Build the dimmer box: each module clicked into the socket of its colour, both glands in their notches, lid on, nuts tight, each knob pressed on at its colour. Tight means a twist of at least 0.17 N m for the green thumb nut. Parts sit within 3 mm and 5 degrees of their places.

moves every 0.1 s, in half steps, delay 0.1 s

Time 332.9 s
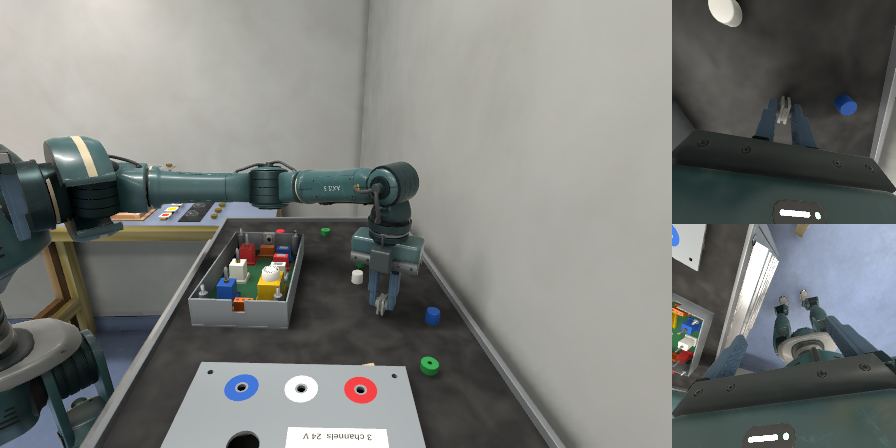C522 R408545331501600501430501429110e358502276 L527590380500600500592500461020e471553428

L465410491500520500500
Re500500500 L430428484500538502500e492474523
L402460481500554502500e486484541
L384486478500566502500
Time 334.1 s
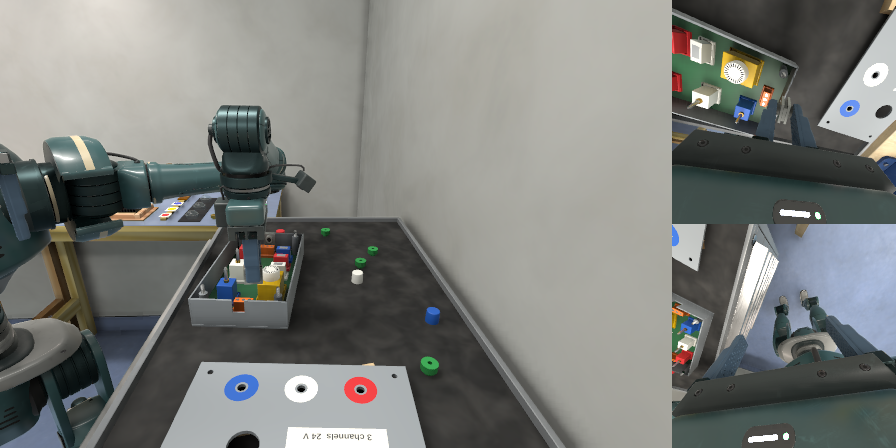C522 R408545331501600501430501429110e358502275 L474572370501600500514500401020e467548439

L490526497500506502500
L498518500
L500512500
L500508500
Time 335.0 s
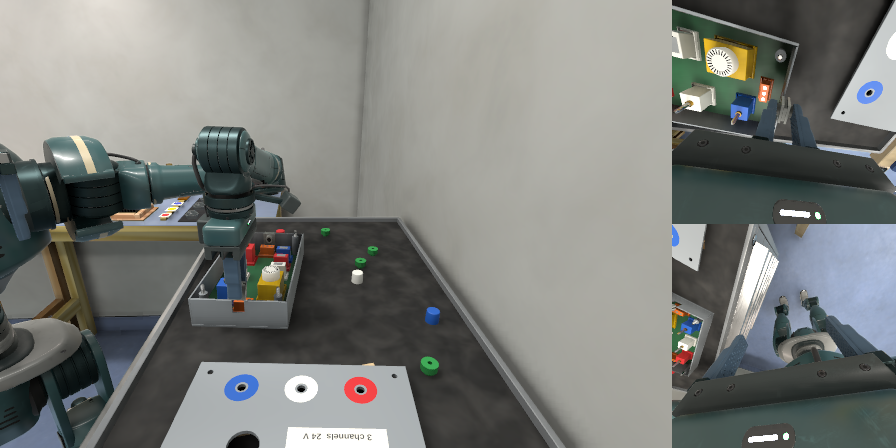C522 R408545331501600501430501429110e358502275 L467579369500600500501500400020e466550440

L500504502
L498510504500502500500
L498516504
L500520502
L500522500
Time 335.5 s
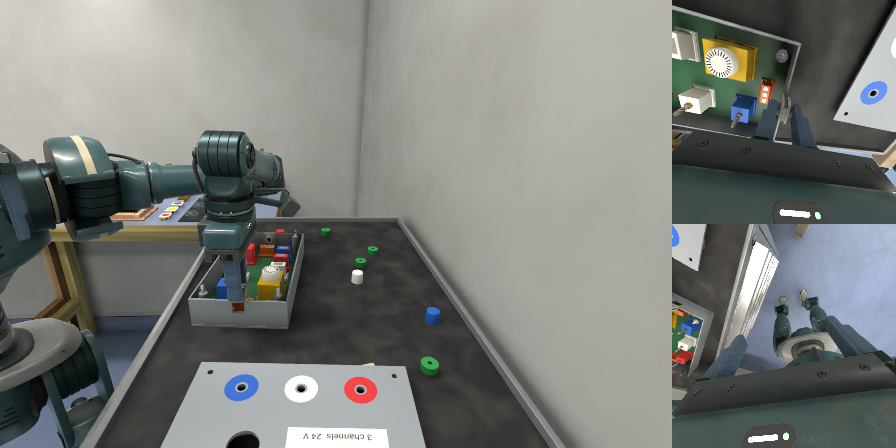C522 R408545331501600501430501429110e358502275 L467580370500600500500500400020e466550441

L500522500500502500500
L500520500
L500516500
L500516500
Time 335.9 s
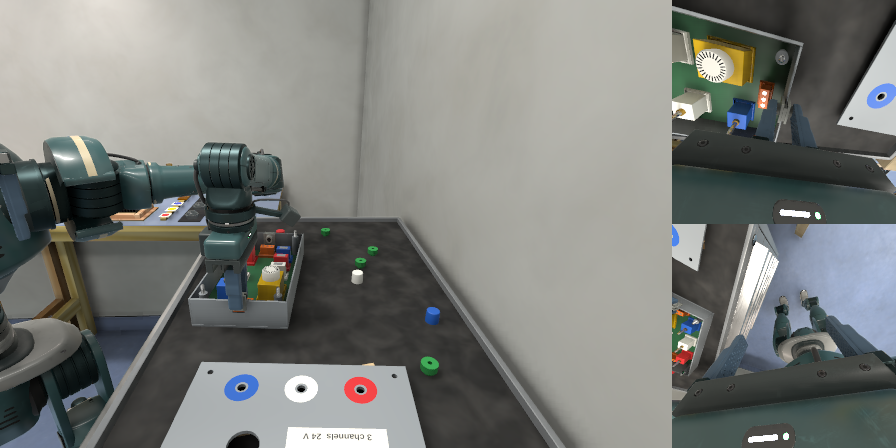C522 R408545331501600501430501429110e358502275 L467584370500600500499500400020e465550442

L500516500
L500516500
L500514500
L500516500
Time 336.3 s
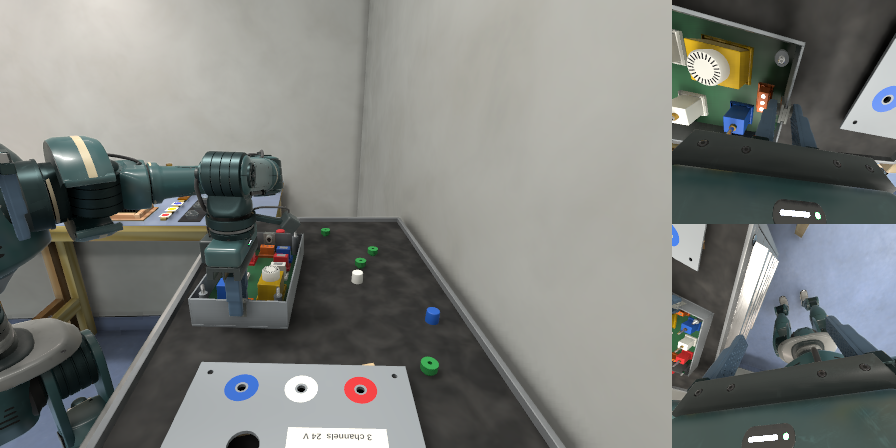C522 R408545331501600501430501429110e358502275 L467587370500600500499500400020e465551443

hold
L500518500
L500516500
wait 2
L502502500500500502500
L502500500500500502510
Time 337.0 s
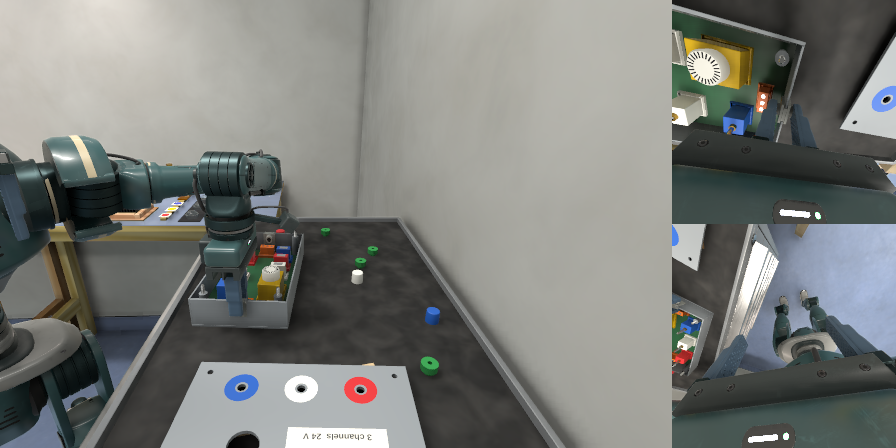C522 R407545331501600501430501429110e358502275 L467587370501600500499500400020e465551443

L500500500500500502506
hold
hold
L502496500
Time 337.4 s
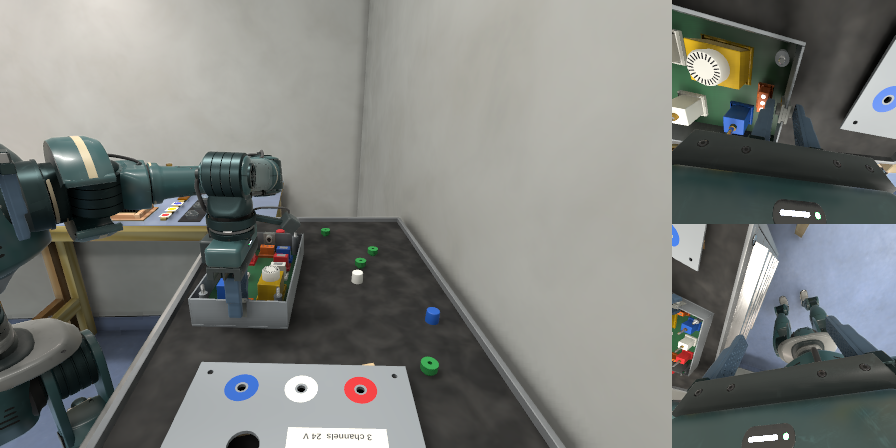C522 R408544331501600501430501429110e358502275 L467587370500600500499500400026e465551443

L502486500
L500470498500498500500
L499442492500494500500
L500424480500486500540
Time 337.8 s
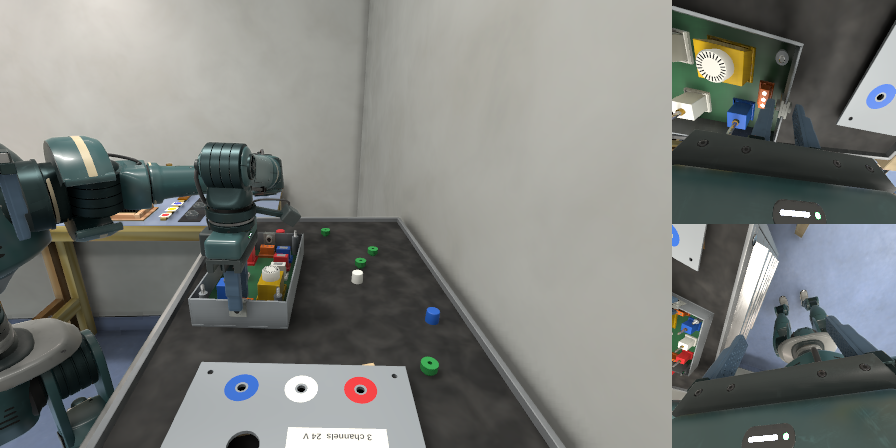C522 R408544331501600501430501429110e358502275 L467584370500600500500500400026e465550442

Re500500500 L503436447500458500540e532480431
Re500500500 L506462413500430500540e534464413
L509484393500416500540e530452405
L508494389500412500537e522452408
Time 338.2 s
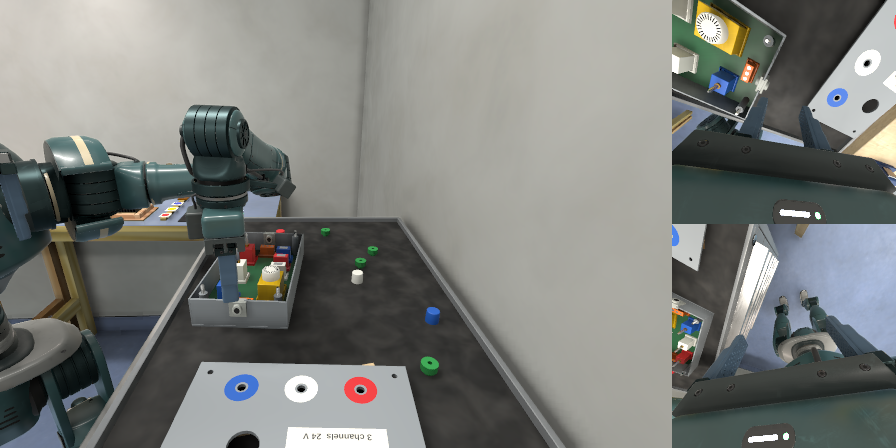C522 R408545331501600500430501429110e358502276 L468571357500600500535500406050e471546429

L508500391500410500500e515464402
L510502391498410498500e509476401
L510504389498410498500e503484397
L508506391498410498500e497486398
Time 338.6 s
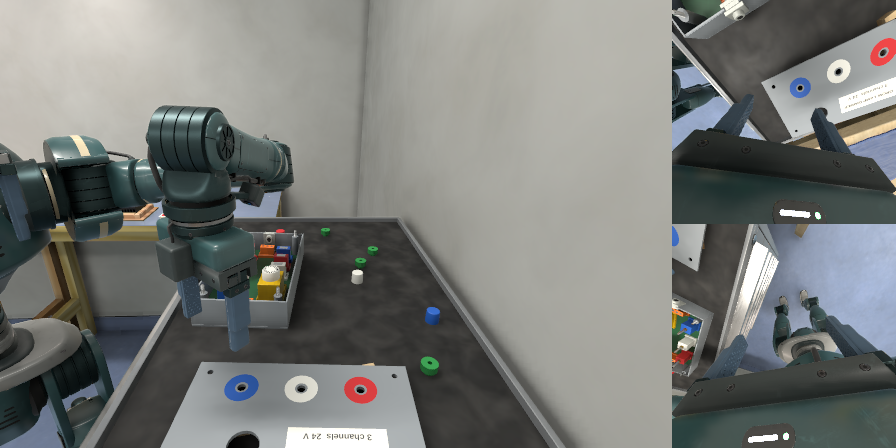C522 R408545331501600500430501429110e358502275 L469571337500600501579501439081e475538408

L507518401498418500500e492492410
L507532417498432500500
L505538447498458498500
L502536478498482498500
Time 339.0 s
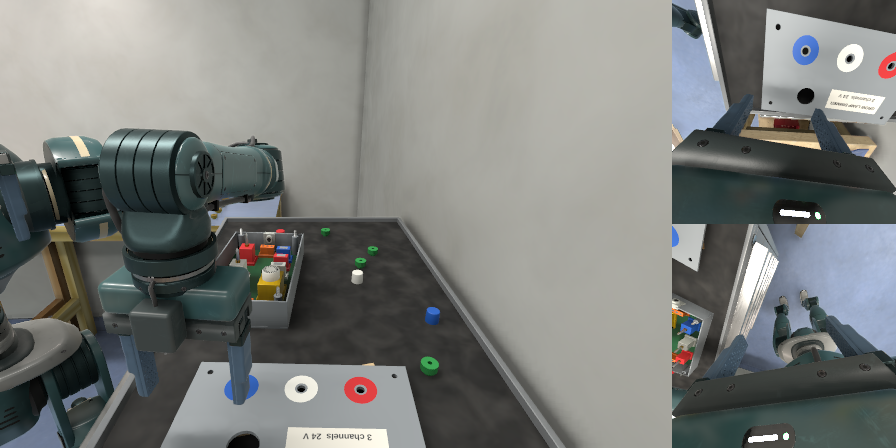C522 R408545331501600501430501429110e358502276 L471574315500600500600500497082e473536390

L502524496500494500500
L500514500
L500506500
L500504500
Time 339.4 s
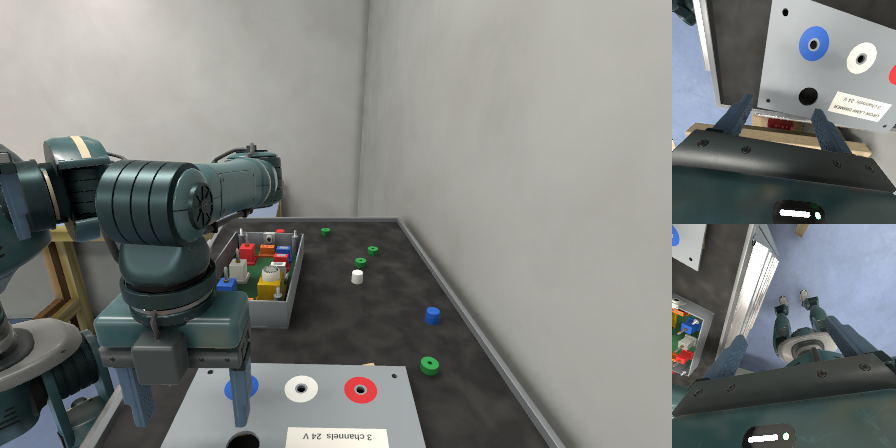C522 R408544331501600501430501429110e358502276 L471579314500600501600500501082e473538387

hold
hold
hold
L495512507500502500500
L491526513
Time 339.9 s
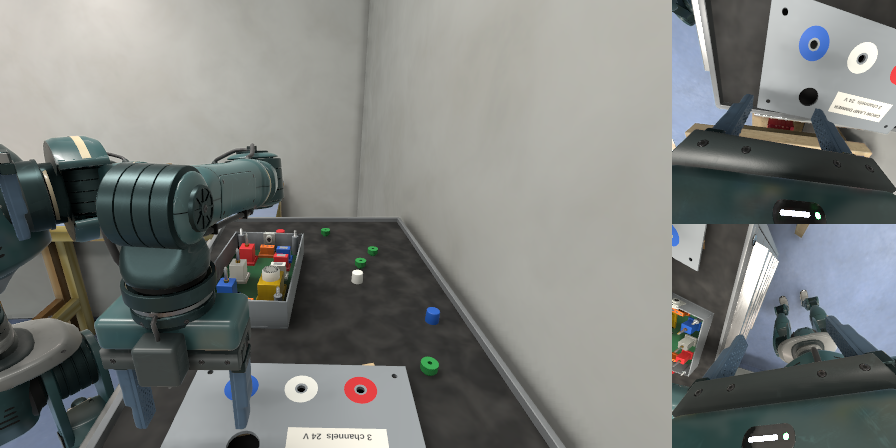C522 R408545331501600501430501429110e358502276 L471579314500600500600500501082e473539387

L493542511
L497550506
L498550502
L500540500
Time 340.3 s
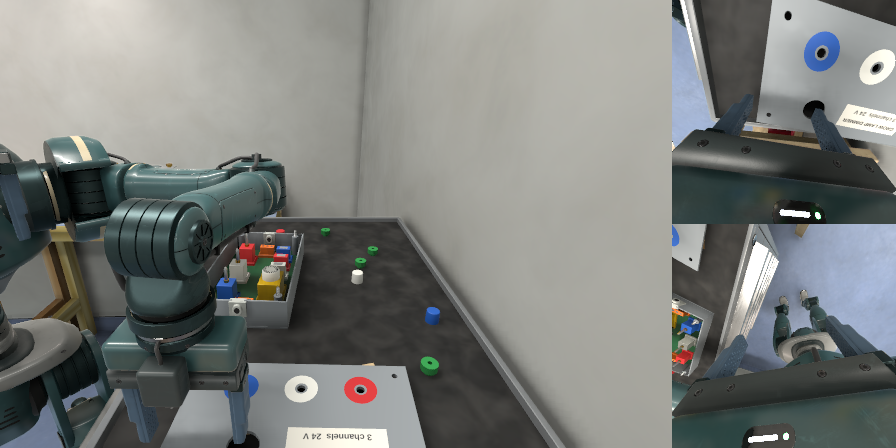C522 R408545331501600501430501429110e358502275 L470588316500600500600500500082e474542390

L500522500
hold
hold
L500498500500500500474
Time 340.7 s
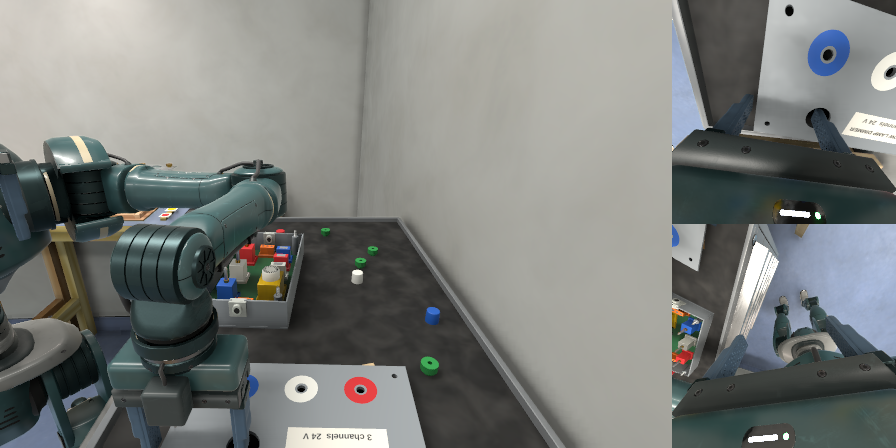C522 R408545331501600501430501429110e358502275 L470592316500600500600500501082e474545390

hold
hold
hold
hold
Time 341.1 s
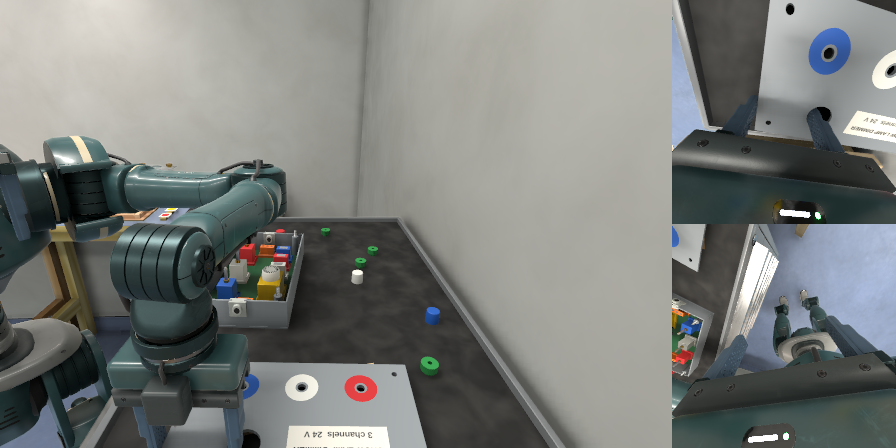C522 R408545331501600501430501429110e358502275 L470592316500600500600500501069e474545390

hold
L500490500
L500476500
L502452500502500496500
L502436500503500494500
L500424500505500493500
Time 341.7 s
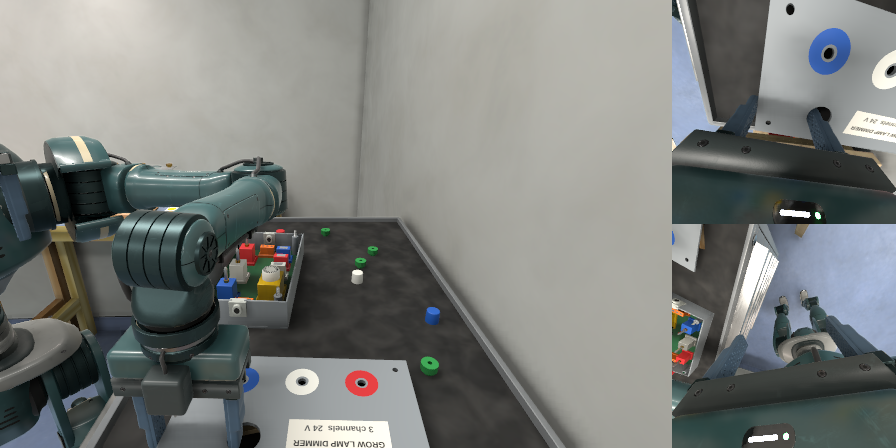C522 R408545331500600501430501429110e358502276 L470588316499600500600501501069e474543390

L500428502505498493500
L497440512504488496500e494458503
L494456525502474496500e496456520
L493474539502462498500e499468536
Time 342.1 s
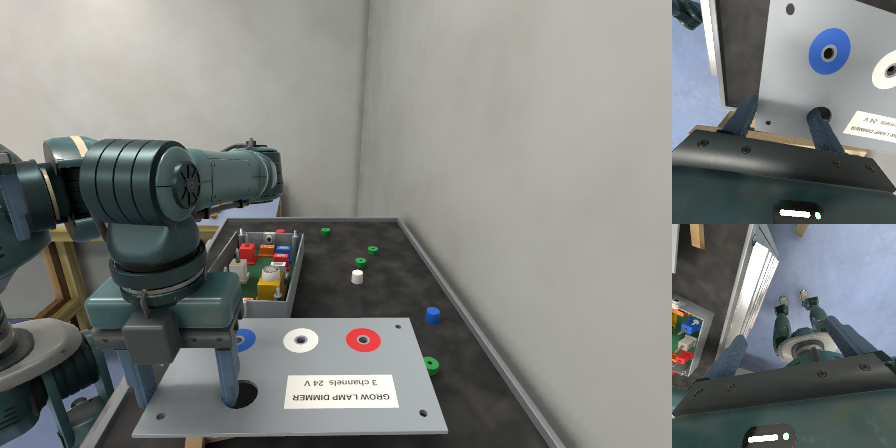C522 R408545331501600501430501429110e358502275 L470575316502600503600498502069e473535388

L492490545502456498500
L496498551502452498500
L499498552502452498500
L503498556502452498500
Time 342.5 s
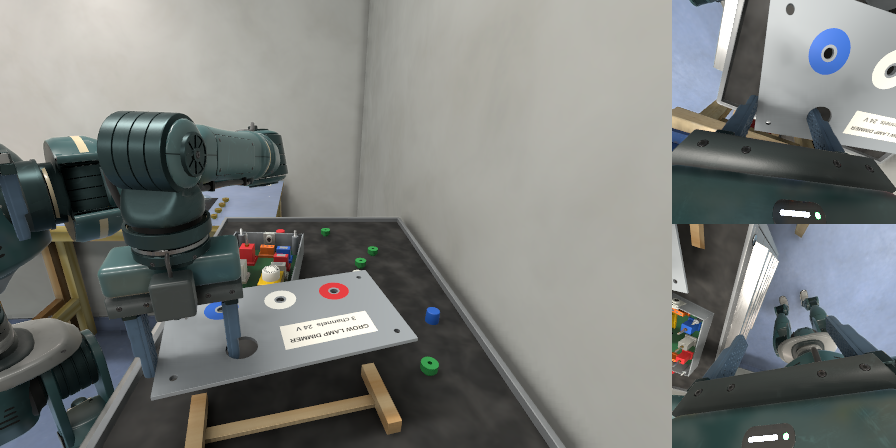C522 R408545331501600501430501429110e358502275 L468571325501600504594498535069e473532397

L505498558502452498500
L507498562502450500500
L510498565502452500500
L510498571502452500500
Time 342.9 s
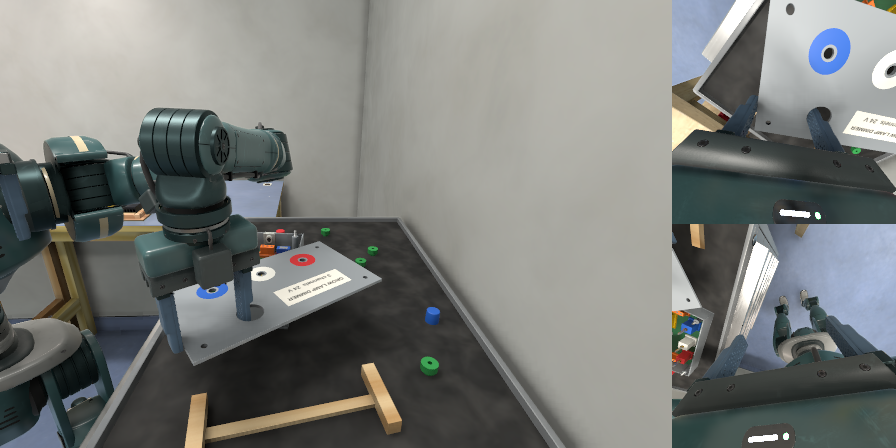C522 R408545331501600501430501429110e358502275 L469571337499600503575498566069e474533409

L513496575504452498500
L513496577504452500500
L515498581504452500500
L516498587502450500500
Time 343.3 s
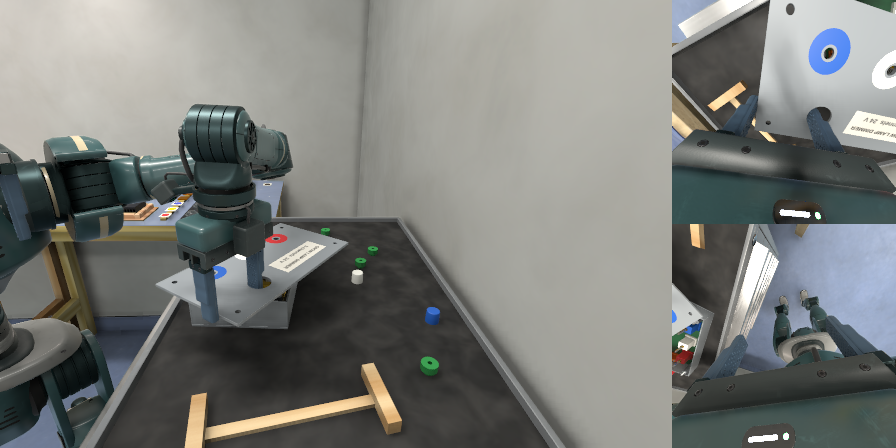C522 R408545331501600501430501429110e358502275 L472571351499600503551498586069e472536424

L514498591504452500500
L512498589504456502500
L511502579504460502500
L509510553502474500500
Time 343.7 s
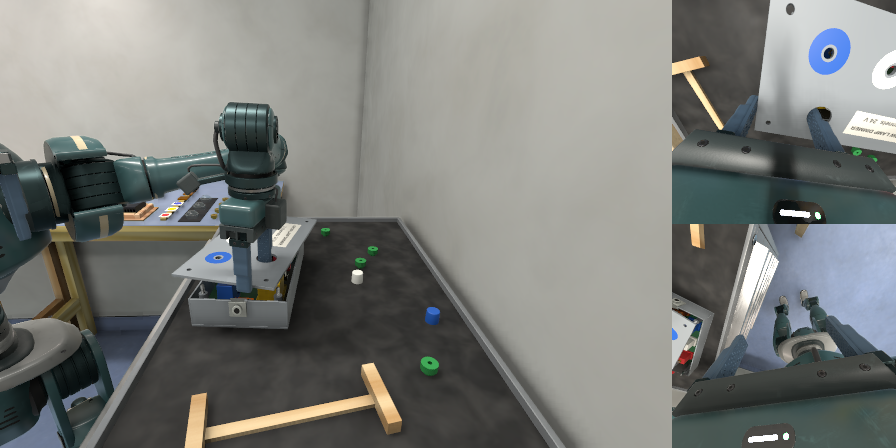C522 R408545331501600501430501429110e358502275 L475571368497600502518499598069e466540440

L502516528504488500500
L501512510504496502500
L500506502
hold
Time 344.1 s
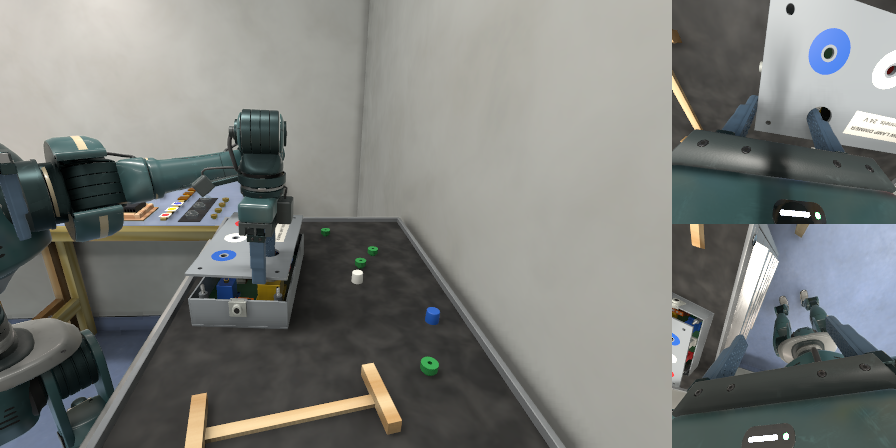C522 R408545331501600501430501429110e358502275 L476574378497600501501499600069e462543447

L498500500504500502500
hold
hold
hold
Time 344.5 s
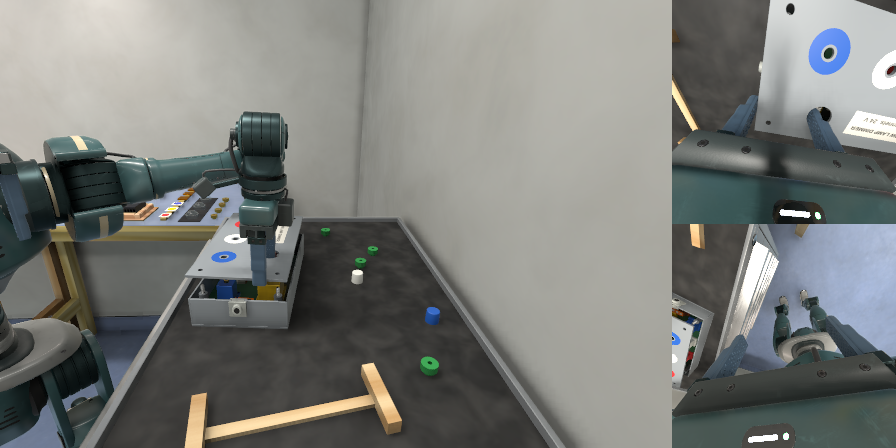C522 R408545331501600501430501429110e358502275 L476574378497600502501498600069e462543447

L500500498502502498500
L500504498500502496500
L498508498
L498510500
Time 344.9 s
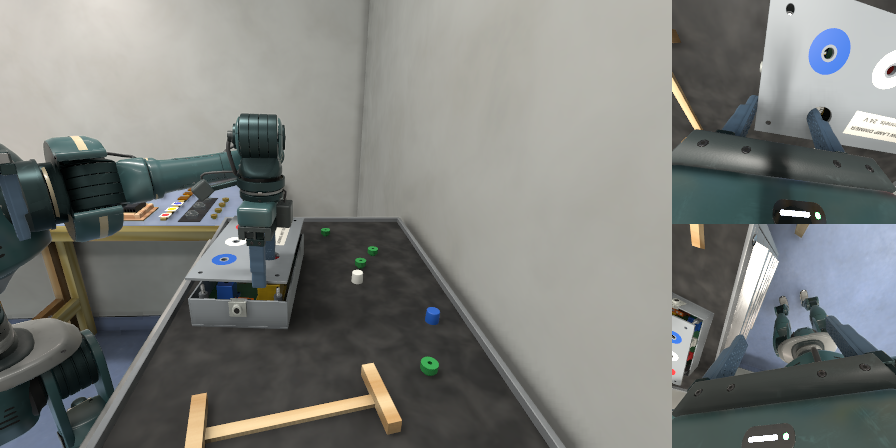C522 R408545331501600501430501429110e358502276 L476575378499600501502499600069e462544447

L500510500
L500510500
L498508502
L498506502502500500500
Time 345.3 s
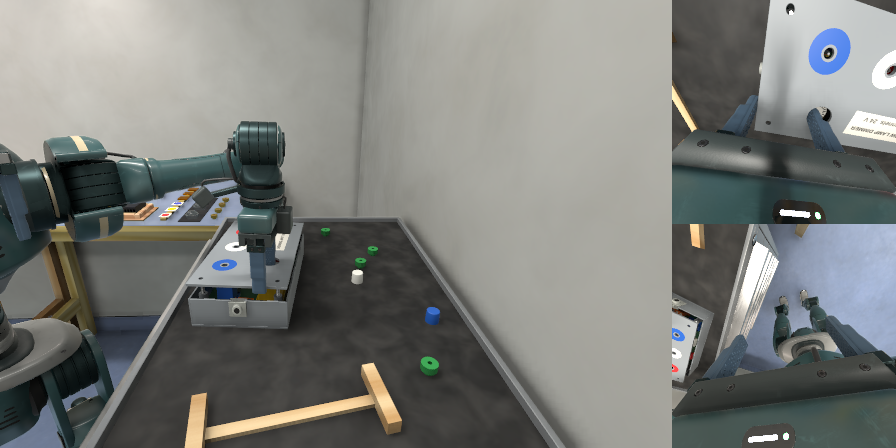C522 R408545331501600501430501429110e358502275 L476578378499600501501499600069e461544448

L500504500500500500500
L500502500498500500500
L500500500498500502500
L498500500496500502500
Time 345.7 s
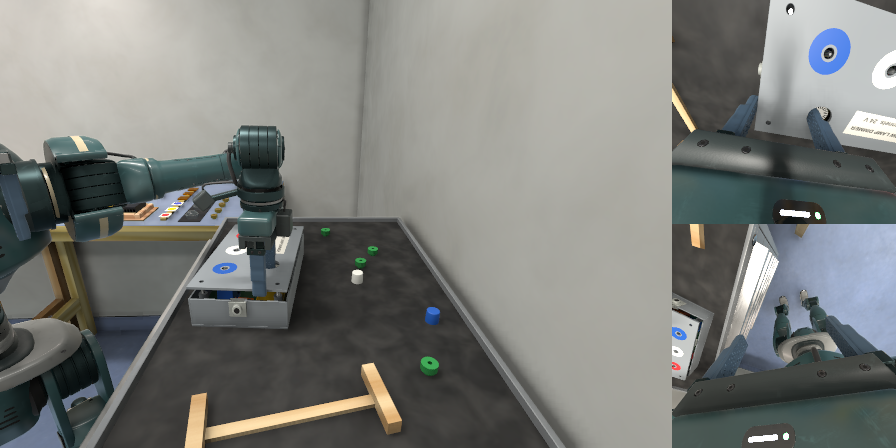C522 R408545331501600501430501429110e358502275 L476579378499600499501501600069e461545449

L498498500496500500500
L500498500496500500500
L500496500498500500500
L500498500498500502500
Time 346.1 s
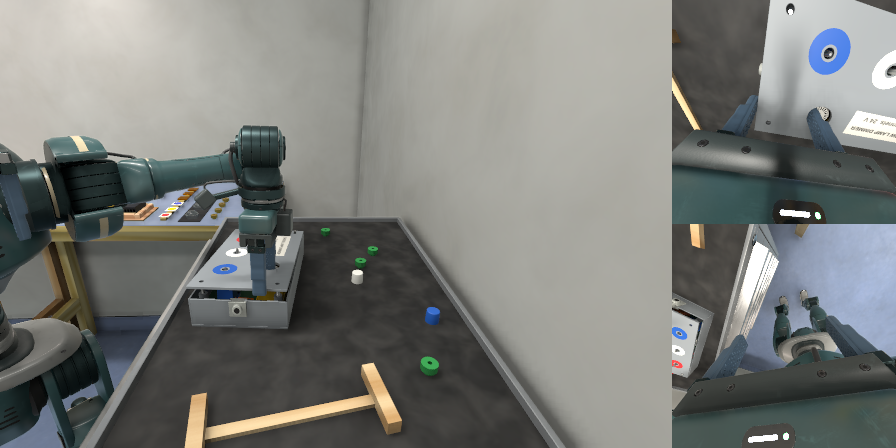C522 R408545331501600501430501429110e358502275 L476579378499600494501506600069e459546451

hold
hold
hold
L498500500498500500510
L498500500498500500508
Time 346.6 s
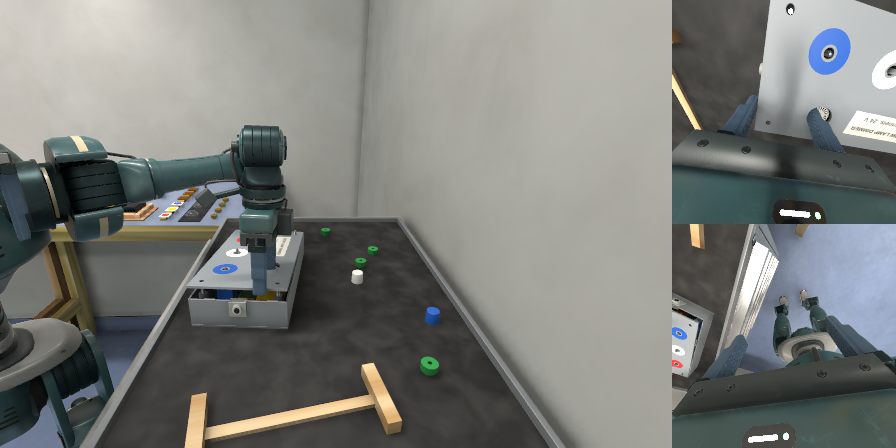C522 R408545331501600501430501429110e358502275 L476579378499600494501506600069e459546451

hold
L500500500500500500500
L502494500
L504480498500498500500
L521466490500490500460
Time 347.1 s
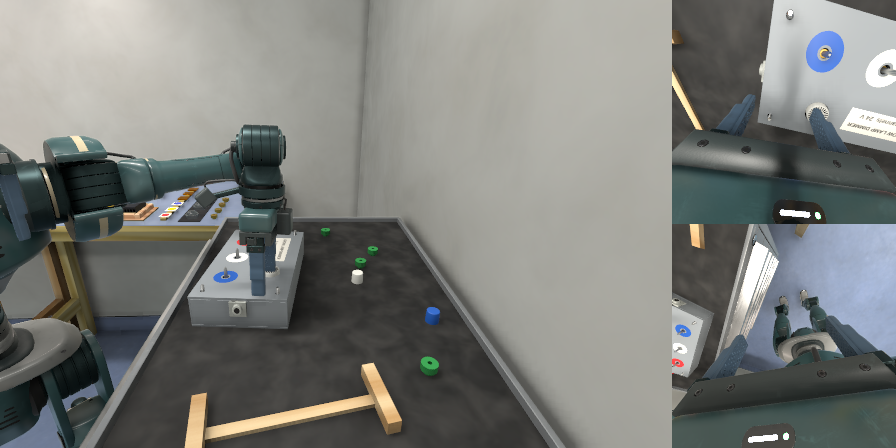C522 R408545331501600501430501429110e358502275 L476579378499600493501507600077e459546451

L550460475500474500460
L581468461500458500468e532470449
L600486453500446498500
L612496448500442498500
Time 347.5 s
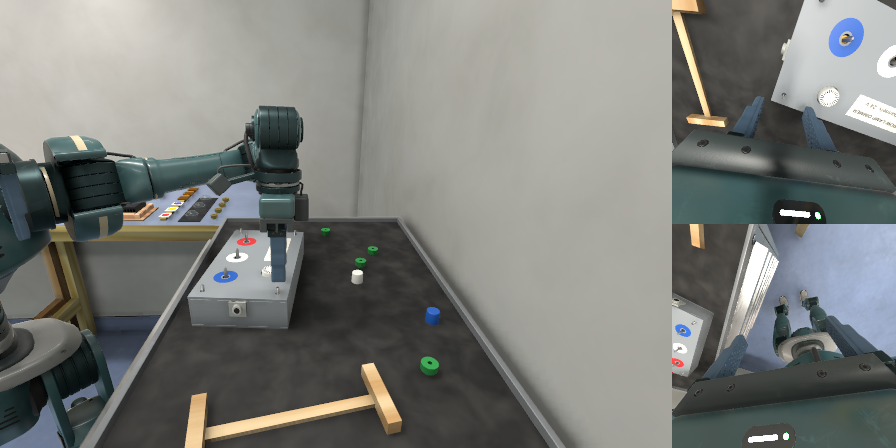C522 R408544331501600500430501429110e358502275 L485572373500600493484507599050e463542444

L614504448500440498500
L614502446502440498500
L614502448502440498500
L608502450500442496500
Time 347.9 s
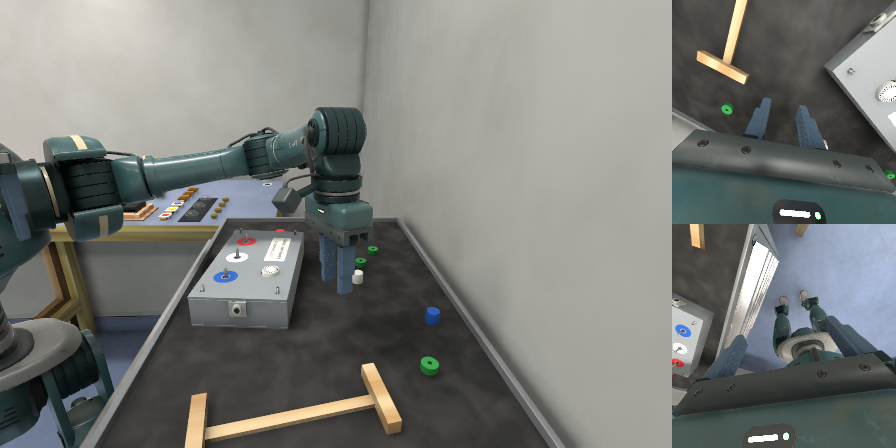C522 R408545331501600500430501429110e358502275 L505571363502600493450507586036e470537428

L596502455500448496500
L587502460500454498500
L573514467502460498500
L562528472502468498500
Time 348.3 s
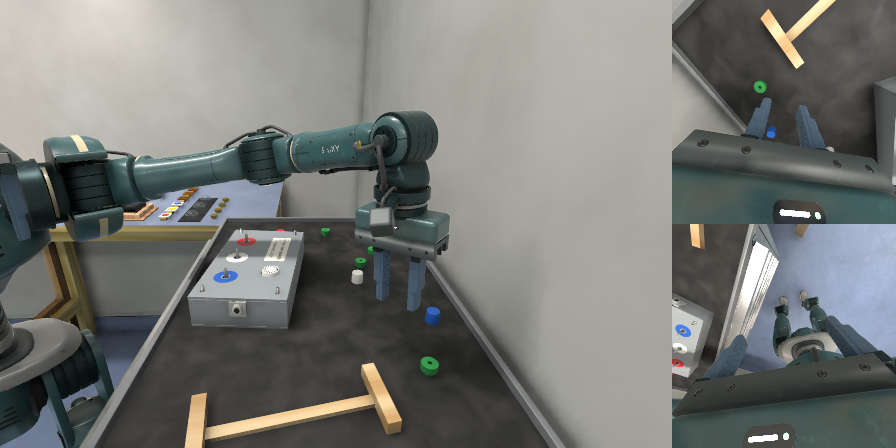C522 R408545331501600500430501429110e358502275 L529571352505600495418507557036e474534406

L552536477502474498500
L535538485500482498500
L515536493
L506524499
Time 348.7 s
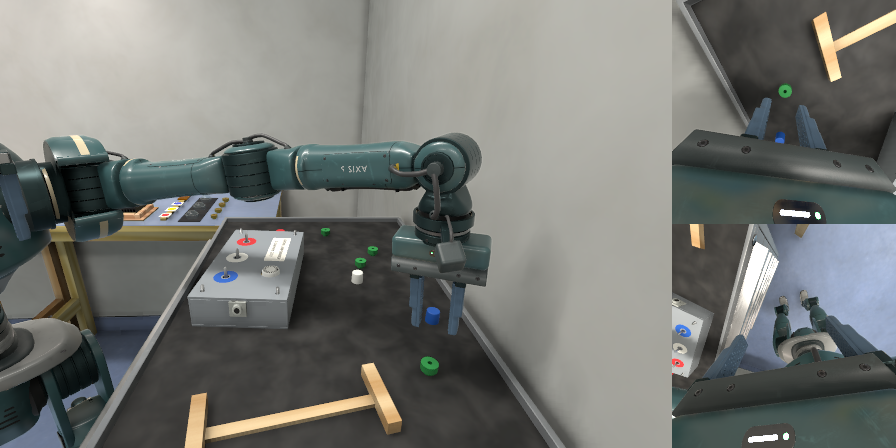C522 R408545331501600501430501429110e358502275 L539577347506600497409506540036e473536387

L502514502500500498500
hold
L500504500
L500502500
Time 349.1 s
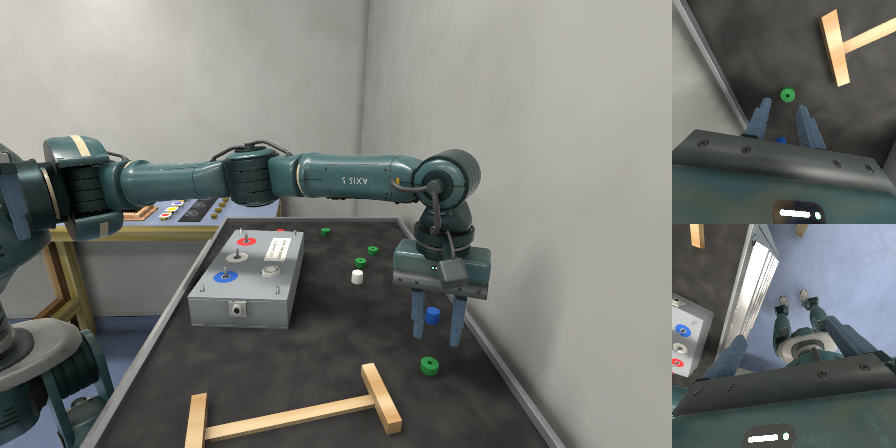C522 R408545331501600501430501429110e358502275 L540581347507600497408508539036e473537388

hold
hold
L498512500500500502500
L496528500502500504500
L496548502
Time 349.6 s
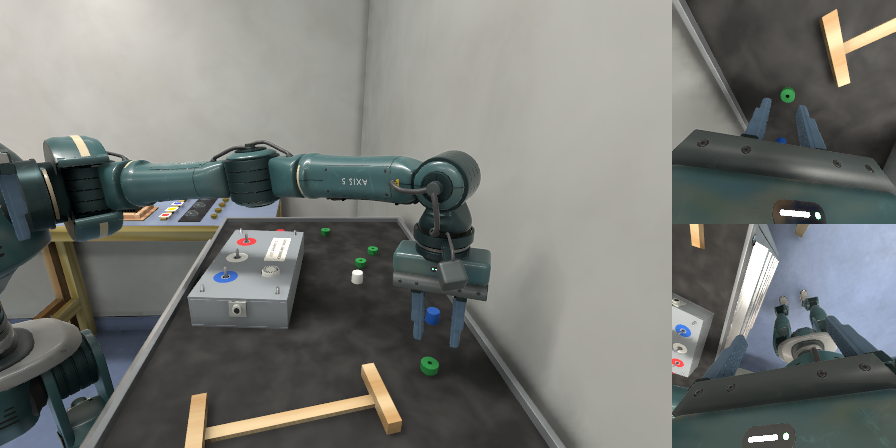C522 R408545331501600501430501429110e358502275 L540581347507600497408508539036e473538388

L498558500
L500552502
L498536500
L500518500
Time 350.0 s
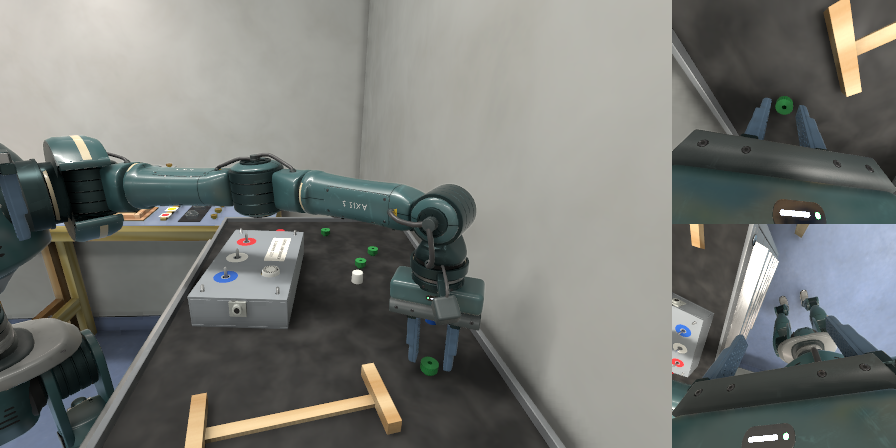C522 R408545331501600501430501429110e358502275 L539592347505600498408506539036e474543390

L500506500
hold
L500500500500500500476
hold
